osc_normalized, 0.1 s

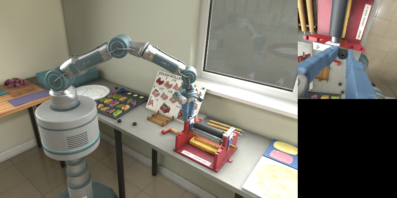R -448 -533 191, 0 1 -100, -24 97 1, 26. Base. Camera -1288 225 838, 77 -47 -43, -53 -85 0

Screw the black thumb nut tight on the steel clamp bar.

[0.018, -0.003, 0.000, 0.000, 0.002, -0.346, 0.67, 0.000, 0.000, 0.000]
